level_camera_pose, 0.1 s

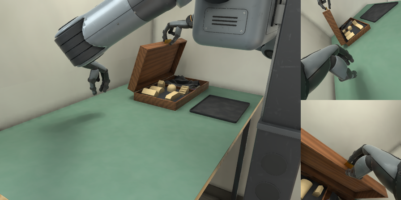R 99 165 1347, -34 91 22, -77 -41 49, 18, tips 17 29 124, 25 64 125, 6 64 125, -13 40 67. L -193 323 983, 1 100 -1, -55 0 -84, 30, tips 17 -24 123, 26 -70 125, 6 -70 125, -13 -40 67. Base. Camera 1224, 1 34 94, 100 -4 0
R525541587466591522423459549018t500500500i500500500m500500500r500500500 L452581496501600499445500416030t500500500i500500500m500500500r500500500 B500500500

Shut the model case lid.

R528542585461589525425454547018 L452581496500600499446500416030
